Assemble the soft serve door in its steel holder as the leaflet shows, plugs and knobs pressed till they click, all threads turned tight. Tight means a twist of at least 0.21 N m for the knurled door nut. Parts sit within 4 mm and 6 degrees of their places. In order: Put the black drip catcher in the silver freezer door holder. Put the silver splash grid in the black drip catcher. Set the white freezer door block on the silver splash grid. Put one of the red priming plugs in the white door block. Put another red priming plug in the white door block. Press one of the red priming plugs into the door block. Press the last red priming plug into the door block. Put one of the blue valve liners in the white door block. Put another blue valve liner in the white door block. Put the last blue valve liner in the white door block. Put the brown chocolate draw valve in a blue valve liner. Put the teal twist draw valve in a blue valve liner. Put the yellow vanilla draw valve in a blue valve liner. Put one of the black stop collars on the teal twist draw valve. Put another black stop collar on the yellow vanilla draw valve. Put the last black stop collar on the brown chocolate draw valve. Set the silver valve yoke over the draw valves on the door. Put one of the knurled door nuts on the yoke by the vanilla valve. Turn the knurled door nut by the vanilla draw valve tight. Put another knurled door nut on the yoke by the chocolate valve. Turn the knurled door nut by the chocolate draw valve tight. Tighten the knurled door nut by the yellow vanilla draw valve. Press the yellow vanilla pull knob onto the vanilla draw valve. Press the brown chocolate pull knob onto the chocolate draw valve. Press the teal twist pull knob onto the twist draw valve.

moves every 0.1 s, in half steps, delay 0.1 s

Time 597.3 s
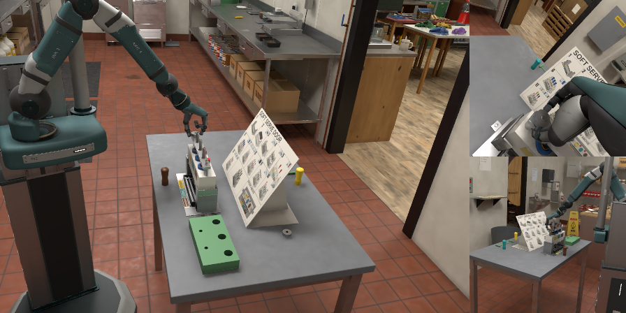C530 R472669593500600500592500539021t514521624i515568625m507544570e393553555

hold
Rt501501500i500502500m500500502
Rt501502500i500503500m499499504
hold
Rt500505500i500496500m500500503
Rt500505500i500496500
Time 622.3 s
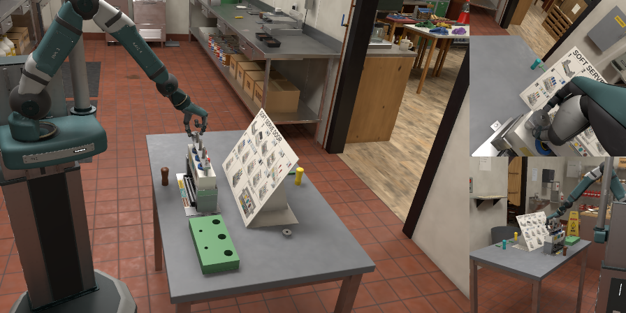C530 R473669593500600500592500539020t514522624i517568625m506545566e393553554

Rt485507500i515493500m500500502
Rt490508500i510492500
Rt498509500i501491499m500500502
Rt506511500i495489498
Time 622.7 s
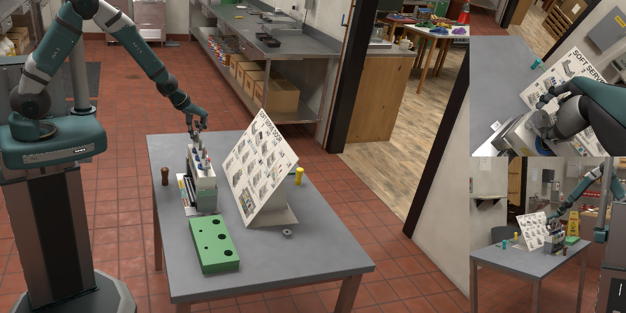C530 R473669593500600500592500539010t498528625i533561626m506545568e393553554

Rt509512499i492488497
Rt510506500i494490497
Ri494491497
Rt511505499i494491496m500500501
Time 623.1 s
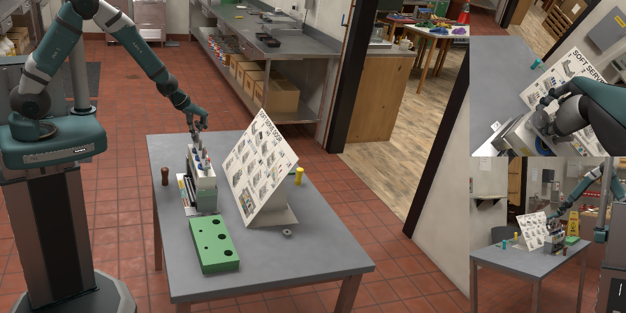C530 R473669593500600500592500539004t501533625i530559626m506545569e393553554

Rt512505498i493492496
Rt513506498i492492496
Rt515506498i492492496
Rt516507498i493491496
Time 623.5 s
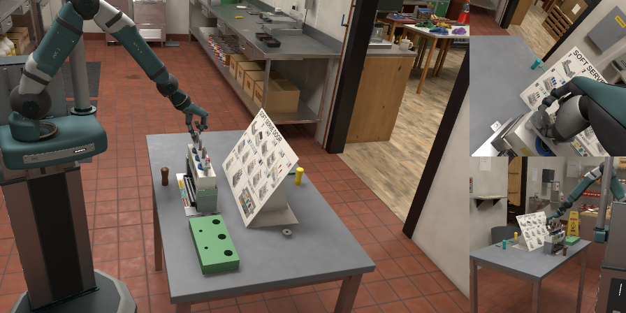C530 R473670593500600500592500540007t502531623i524562625m506545570e393553555

Rt517507499i495490497
Rt516508499i497490497
Rt512494502i497503501
Rt512491501i498506500
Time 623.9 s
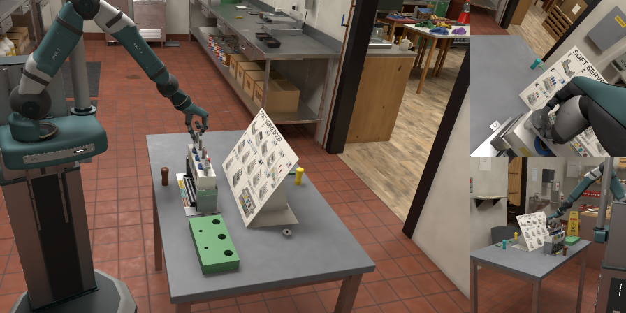C530 R473670593500600500592500540009t504530623i516563625m506545570e393553554

Rt510493501i499506500
Rt499497500i504503500
Rt489501500i511499500
Rt483506500i515494500
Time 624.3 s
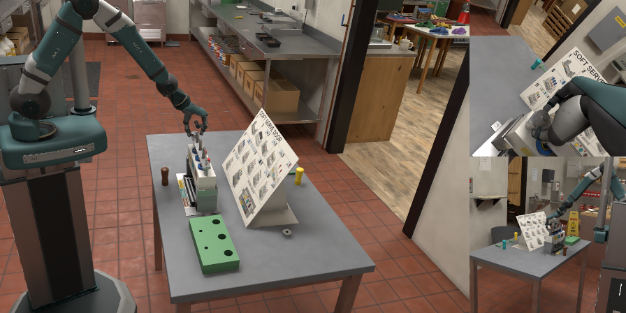C530 R472669593500600500592500539021t513521624i517569626m506545570e393553555

Rt485509500i513492500
Rt494509500i506491499
Rt503511500i498490498
Rt509512499i493488497
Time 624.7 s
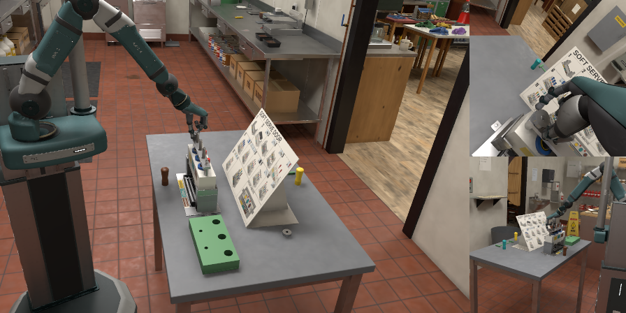C530 R473669593500600500592500539007t498530625i532560625m506545570e393553555

Rt510507500
Rt510506500i494491497
Rt510505499i494491496
Rt511506499i493492496
Rt512506498i492492496
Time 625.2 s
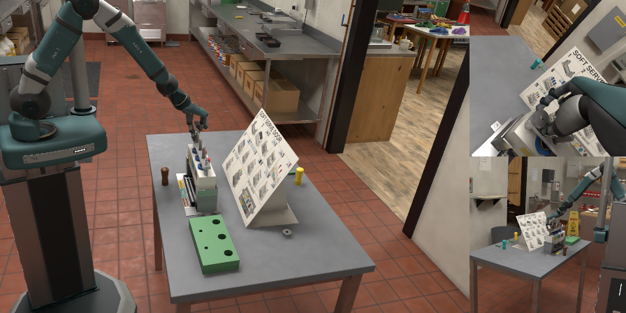C530 R473669593500600500592500539005t501532624i529559626m506545570e393553554

Rt514506498i492492496
Rt515506498i492491496
Rt516507499i494490497
Rt516508498
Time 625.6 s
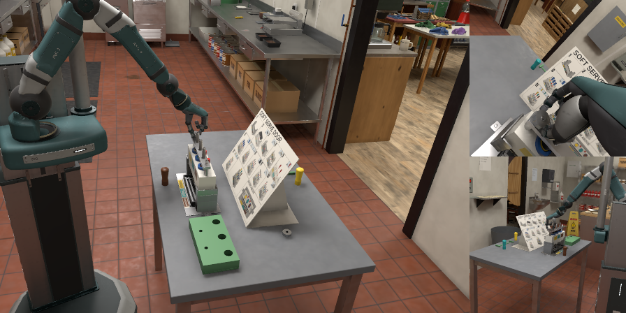C530 R473670593500600500592500540008t503530623i520562625m506545570e393553555

Rt512507499i499490498
Rt512502500i499496498
Rt512495501i499503499
Rt510493501i499506500
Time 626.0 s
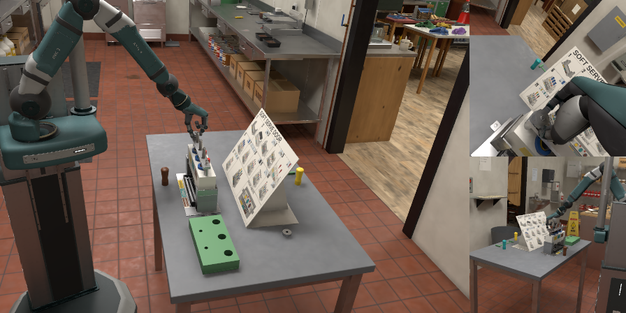C530 R473669593500600500592500540012t507527623i515563626m506545570e393553555

hold
Rt501497500
Ri500501500
Ri501500500
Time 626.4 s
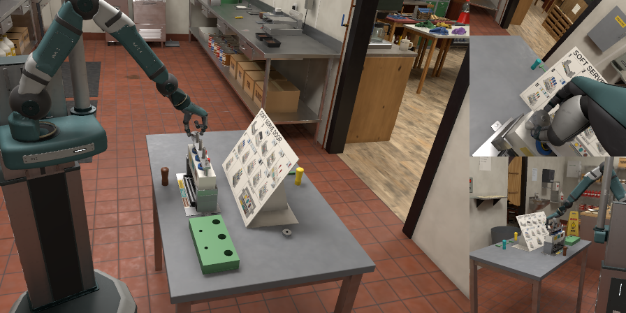C530 R472669593500600500592500539021t516521624i515569626m506545570e393553555

Rt500501500i500501500
Rt499502500i500502500m500499503
Rm500499504
Rm500500503
Rt500499501i500503501m500500503
Rt500490502i500511502m499501515
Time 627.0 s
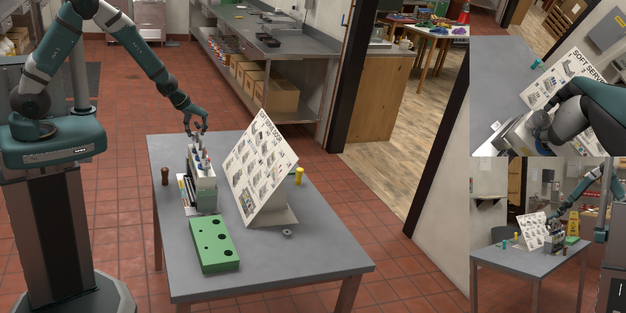C530 R473669593500600500592500539020t515522624i515571626m506544574e393553554

Rt500478501i501522501m498518538
Rt500473499i505525499m497549546
Rt501480498i502520497m498557532
Rt501487498i504512498m500543512
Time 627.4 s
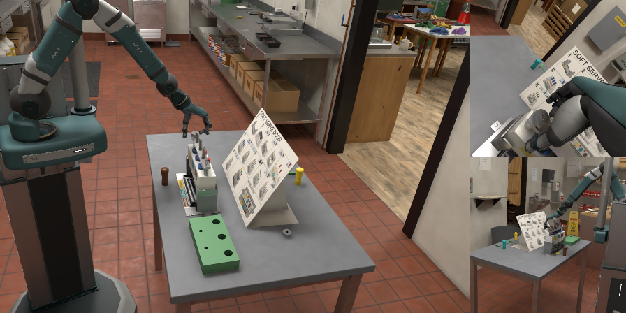C530 R473669593500600500592500539072t515498625i518596627m504575621e393553554

Rt500492498i503507498
Rm501507499
hold
Rm500502500
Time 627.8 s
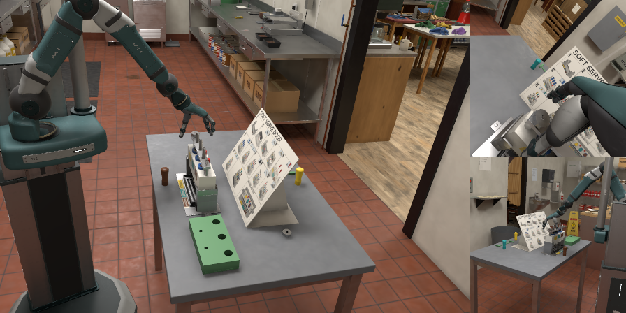C530 R473669593500600500592500539096t515488623i521603625m504605625e393553554

R500488500
R500472498
R503456488500502500500
R508446475500506500500t500505501i500499500m500497499
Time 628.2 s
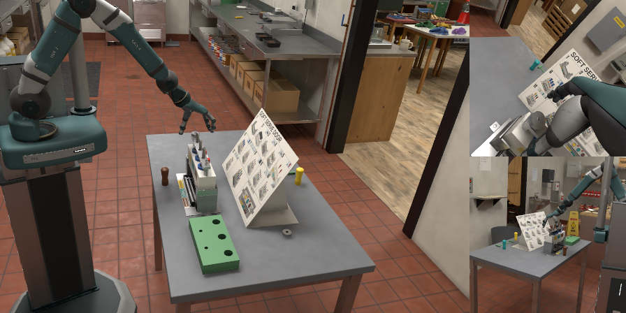C530 R473665593500600500592500539096t515488623i521603625m504607626e391551554

R518458445500512500500t500516501i500489500m500488499
R528480412500520500500t500515501i500490500m500488500
R534502386500524502500t500512500i500492499m500487500
R535514376498526500500t500512500i500491499m500487500
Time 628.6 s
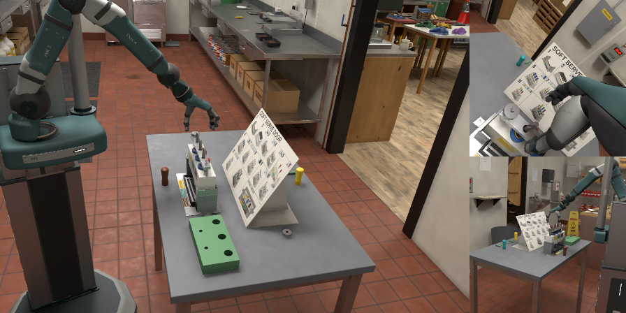C530 R477658579500600500596500529076t515503624i521592626m504595625e387548548

R531520372498526500500t500511500i500489500m500488500
R526522368498528500500t500506500i500489500m500489500
R518526365500528500500t500504500i500495500m500495500
R510530366498526498500t499500500i500499500m499500500
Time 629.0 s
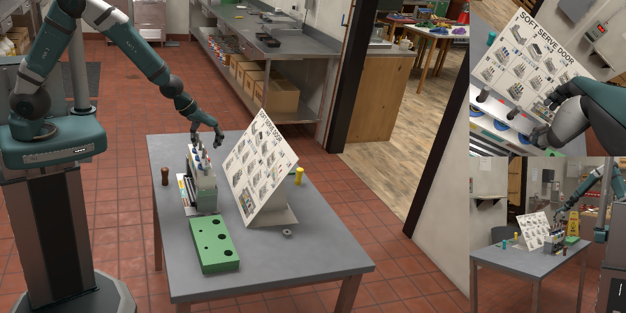C530 R484662554499600500600500509052t515513624i521580625m504580625e391550541

R503544372498526500500t500505500i500497500m500499500
R501558378498524500500t500499500i500499500m500500501
R501572404498518500500t500504500i500497500m500498500
R501578436498512500500t500499500i501500500
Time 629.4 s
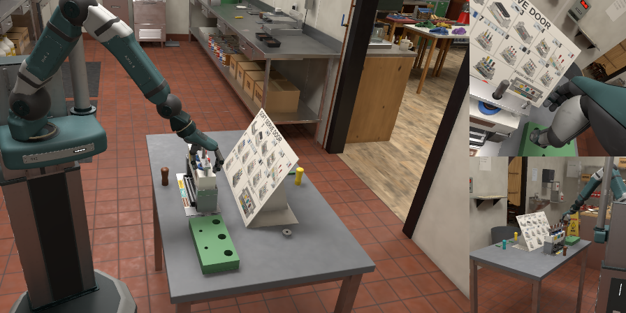C530 R485671529500600500600500492049t515515624i521578625m504580626e396553533

R498568466
R497548484t500499500i500501500
R498526494
R498510498500502498500
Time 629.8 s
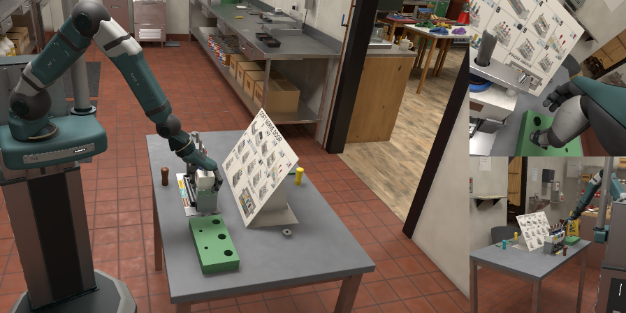C530 R485684523499600500599501488049t515515624i521578625m504579625e405559530

hold
R500502498500500500500
hold
R500502500
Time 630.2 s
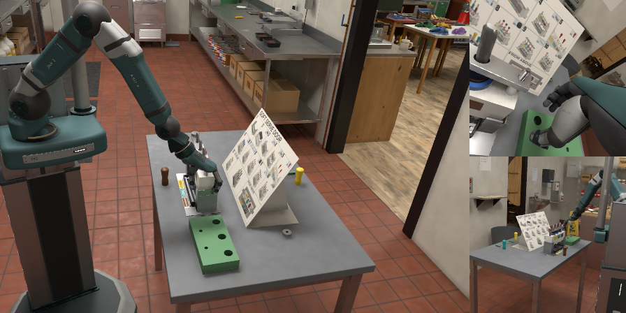C530 R485684523500600500599500488049t515515625i521578625m504579625e406560529

B504500495
B513500485
B524499471
R502504492 B536499457
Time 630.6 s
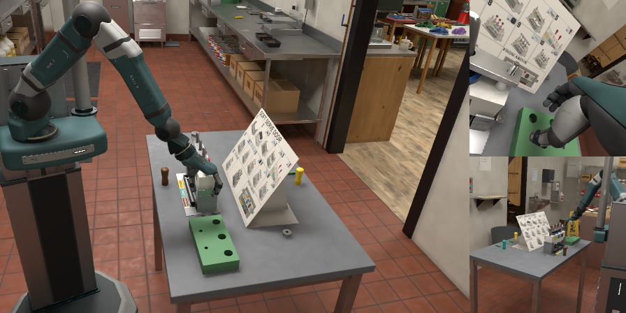C530 R486684517500600499599500485049t515515625i521578625m504579625e407560526

B546498446
B553497437
R500502498 B559496429
B563496426
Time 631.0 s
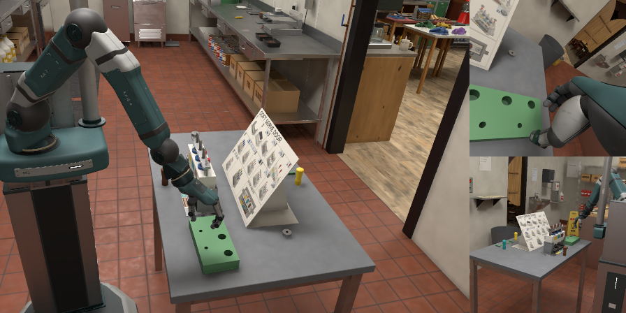C530 R488684474500600500595500468049t515515625i521578625m504579625e411560501

R497502496 B564496425
B562496426
B559496429
B553496437
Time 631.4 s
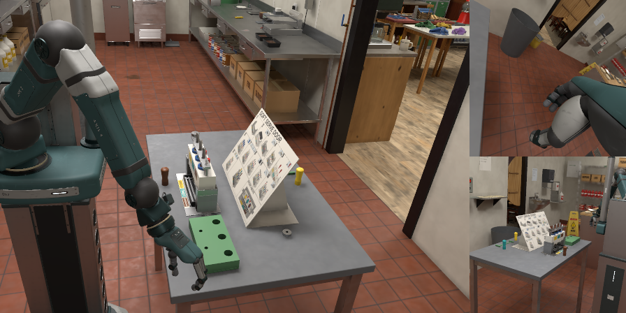C530 R479684420499600500586500448049t515515625i521578625m504579625e410560463

R499500503 B546497447
B536498460
R500500504 B525499473
B513499486
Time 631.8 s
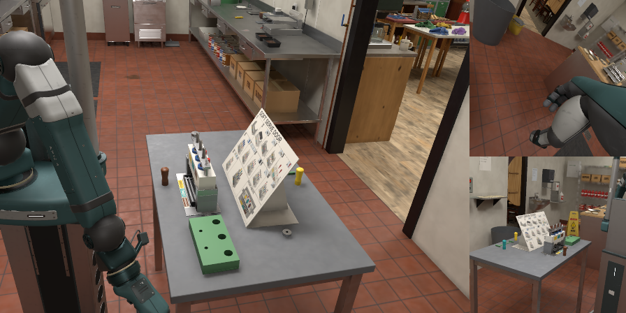C530 R467684385500600500577500436049t515515625i521578625m504579625e404560435

R500500504 B503499498
B499499509
B499499520
B500499531
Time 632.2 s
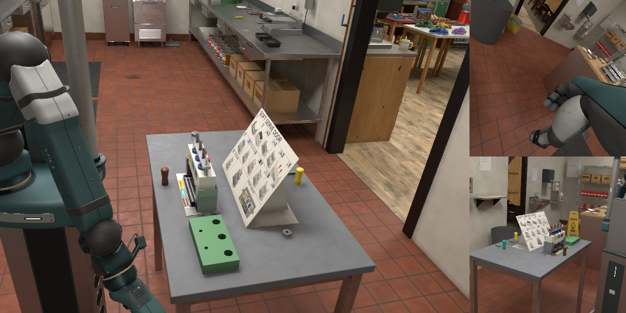C530 R468684385500600500577500437049t515515625i521578625m504579625e403560432

R502502499 B500499541
B500499550
B500499559
R500502500 B500499566
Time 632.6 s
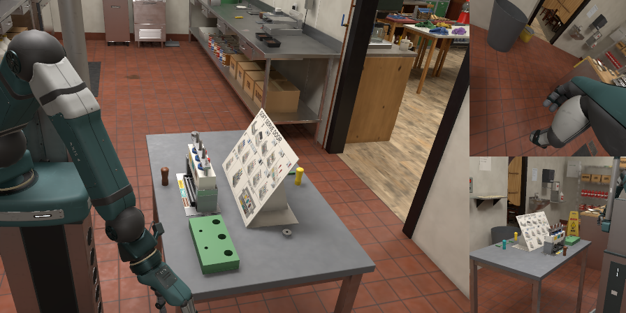C530 R479684399500600500585500447049t515515625i521578625m504579625e409560437

B500499572
R501502502 B500499576
B501499580
B501499582
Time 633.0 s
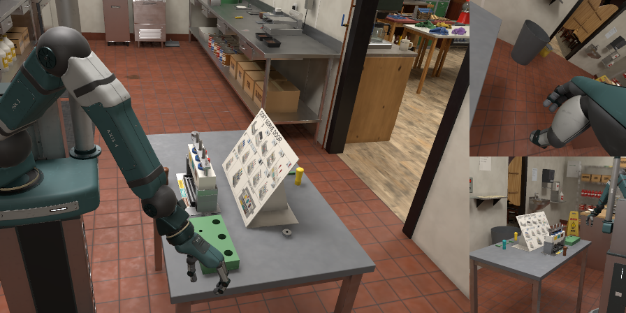C530 R495684427500600500594500467049t515515625i521578625m504579625e417560448

B500499582
B500499581
B501499577
B501499574
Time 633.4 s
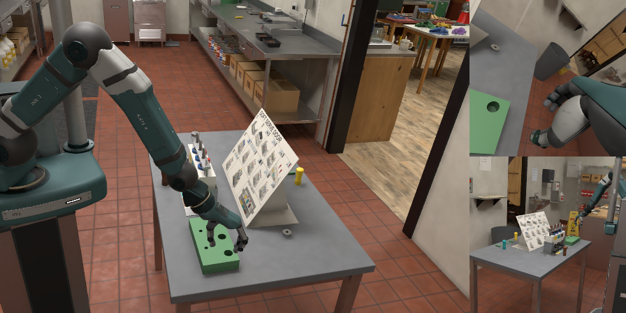C530 R504684461500600500600500490049t515515625i521578625m504579625e424560463

B501499569
B501499562
B501499554
R499502498 B500499546
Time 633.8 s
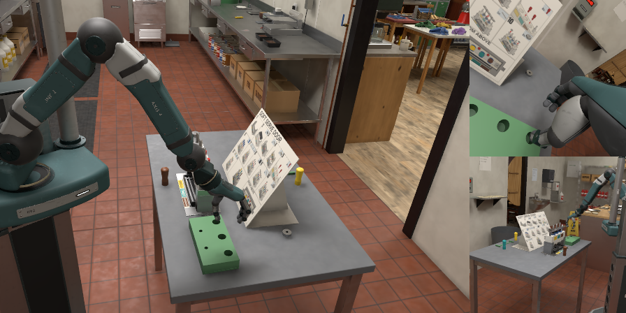C530 R506684489500600500600500510049t515515625i521578625m504579625e427560476

B500499537
B501499526
R501502498 B501499515
R502502496
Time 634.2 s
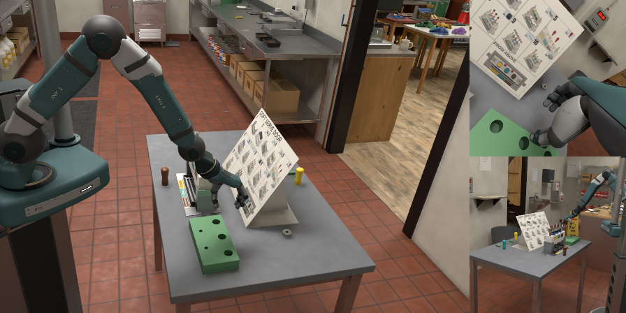C530 R504684503500600500598500519049t515515625i521578625m504579625e427560483

hold
hold
hold
R517506501 B500500500
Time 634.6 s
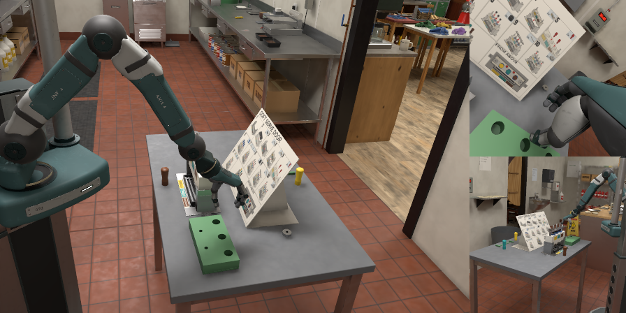C530 R504684503500600500598500520049t515515625i521578625m504579625e427560484

R539512505
R572522510
R600530514
R617536515500502500500
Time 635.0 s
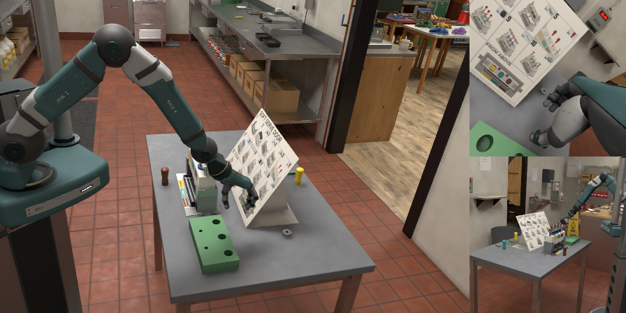C530 R515687505500600499598501520049t515515625i521578625m504579625e432565485

R621536516
R621536516
R619536515
R605538514
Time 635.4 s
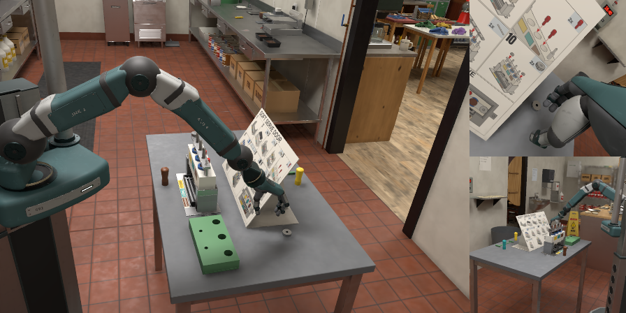C530 R541694509499600499598502519049t515515625i521578625m504579625e446583487

R584536511
R553532507
R527526503
R511516500
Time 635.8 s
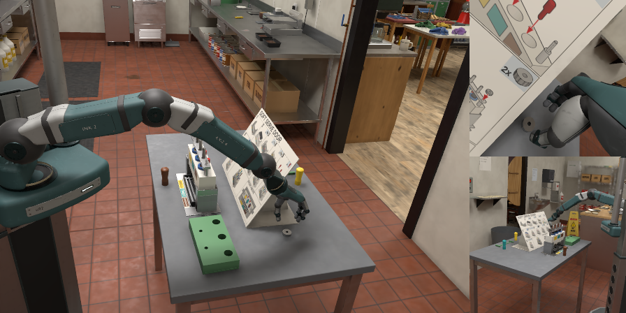C530 R556701511499600499598501519049t515515625i521578625m504579625e454603488

hold
hold
hold
R500520500
R499538502t500501500i500499500
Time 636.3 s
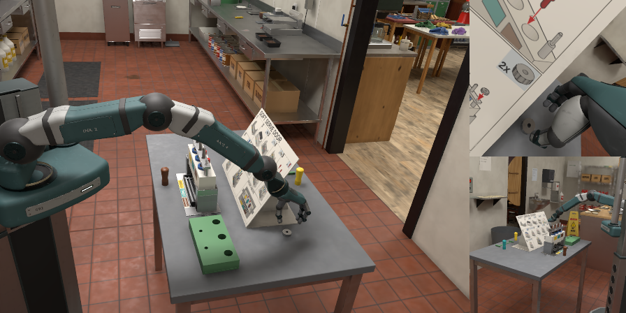C530 R557702511500600499598500519049t515515625i521578625m504579625e454606488

R499552502t500505500i500497500m500499500
R500554500t500503500m500497500
R500546500t500504500m500498500
R500532500t500501500m500498500
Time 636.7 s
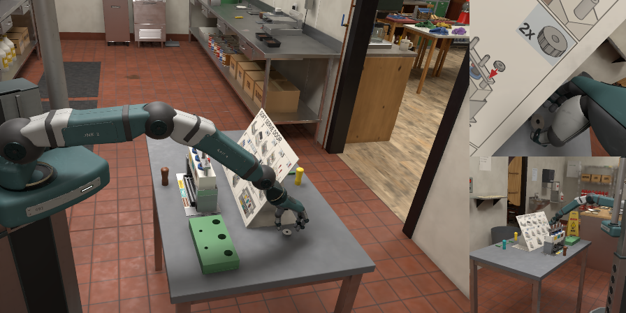C530 R557711512499600499598501519044t515518625i521576625m504577625e456613489

R500516500t500499500
Rt500499500
hold
Rt500505500i500495500m500495500
hold
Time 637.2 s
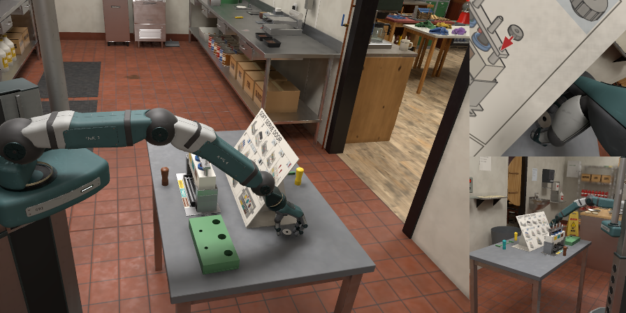C530 R557715512500600500598500519042t515518625i521575625m504576625e456616489

Rt500505500i500495500m500495500
Rt500505500i500495500m500495500
Rt500505500i500495500m500496500
Rt500505500i500495500m500495500
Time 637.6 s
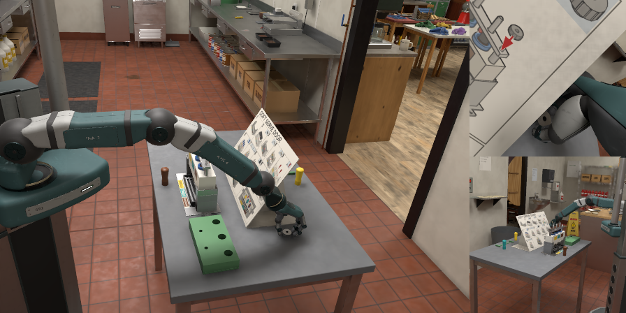C530 R557715512500600499598500519031t515524625i521569625m504569625e456616489

Rt500501500i500495500m500495500
Ri500500499m500495500
Rt500506499i500497499m500500499
Rt501511497i500496498
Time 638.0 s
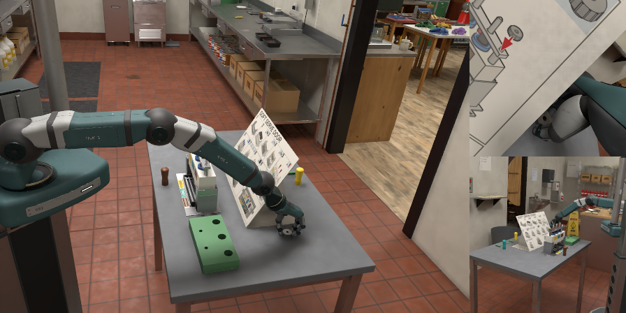C530 R557715512500600500598500519026t515525625i521566626m504564626e456616489

Rt501513497i500494499m500500499
Rt501510497m500497499
Ri499493499
Rt501508498
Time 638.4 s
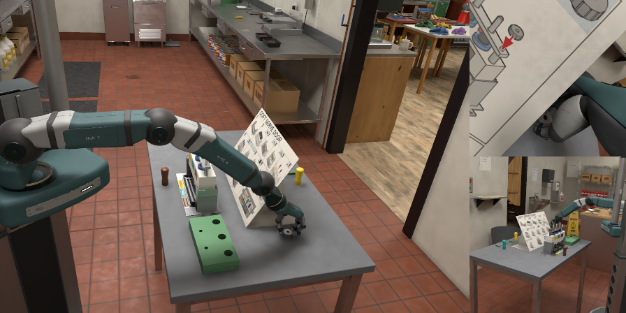C530 R557715512500600499598500519024t515528624i522566625m504567625e456616489

hold
hold
R500484500
R500460500
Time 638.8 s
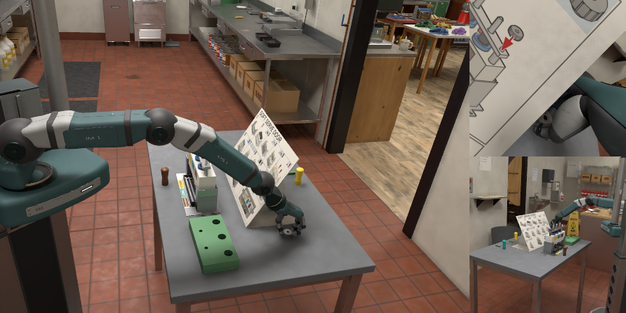C530 R557715512500600500598500519024t515527624i521566626m504566625e456616489

R500422500
R500396500
R500376500
R500374500t501510498i500492498
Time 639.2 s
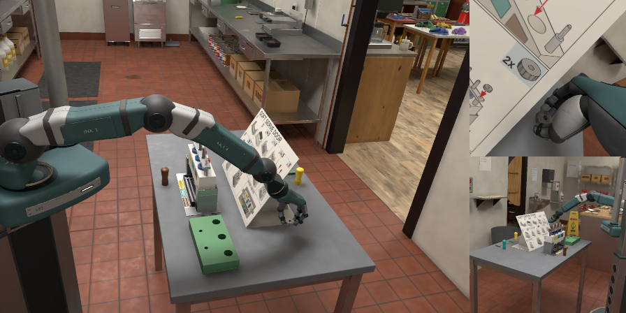C530 R557701512500600500598500519024t515527624i521566626m504566625e454605488

R497370501
R492372503
R470382514500498500500
R446396525500494500500
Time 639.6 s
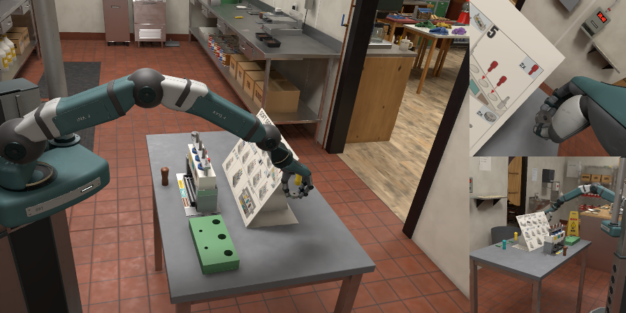C530 R556673512500600500598500519024t515527624i521565626m504566625e448588488

R417422537499492502500
R396448545499490502500
R385468552499486502500
R382474553499486502500
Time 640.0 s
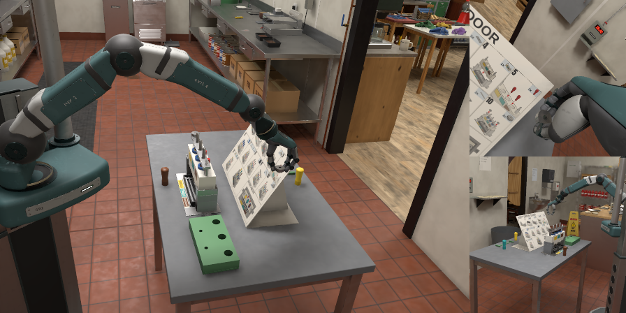C530 R540656519501600500597499525024t515527624i521565626m504566625e435568489

R382478554499486502500
R383478557499484502500
R381478556499482502500
R381482556498482504500
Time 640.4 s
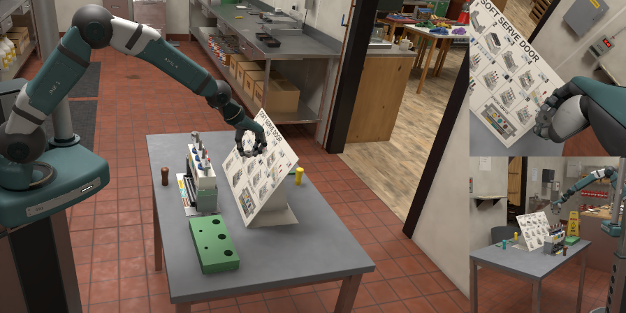C530 R516650529501600500594499535024t515527624i521565626m504566625e418554490

R384500555499482502500
R391524552499482502500
R423554539499486502500
R455572524499492502500
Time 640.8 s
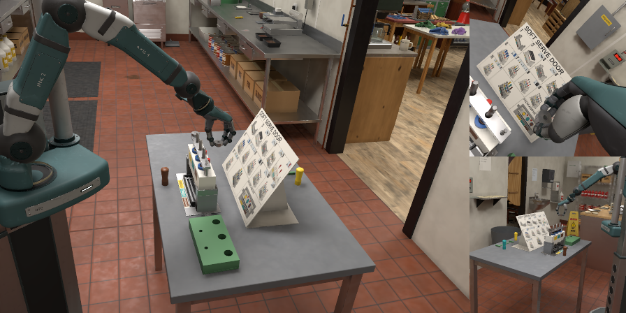C530 R492650539501600499588500547024t515527624i521565626m504566625e404547489

R479564513
R493544506
R497520503
R497508501500500500500
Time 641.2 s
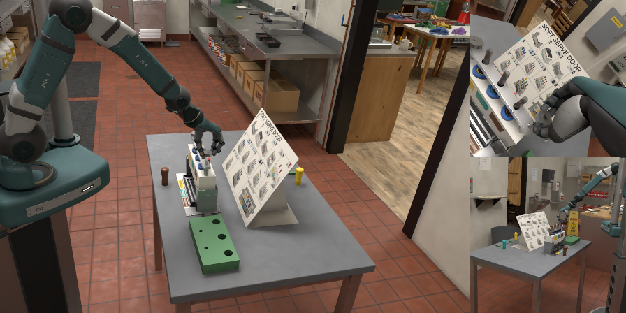C530 R486662542500600499586501550024t515527624i521565626m504566625e407549493

hold
hold
hold
R498502499502502501500
R497506497
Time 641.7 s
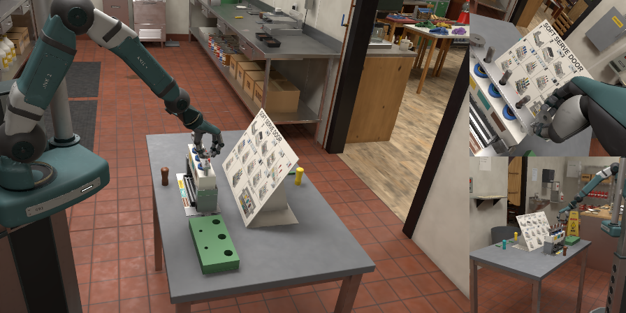C530 R486663542500600499586501550024t515527624i521565626m504566625e407549493

R497508497503504499500
R497508497503504499500
R496508498
R498510499
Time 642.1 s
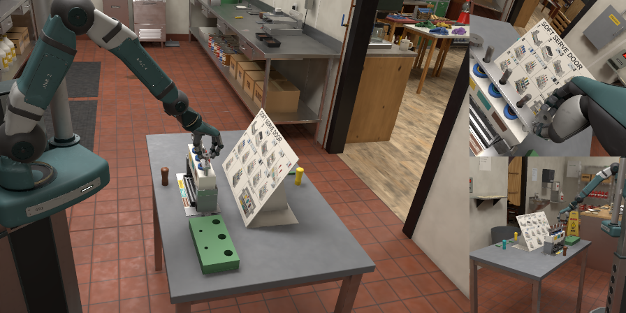C530 R485664541500600501588500548024t515527624i521565626m504566625e408549493

R500512500
R500512500
R500512500
R498512499
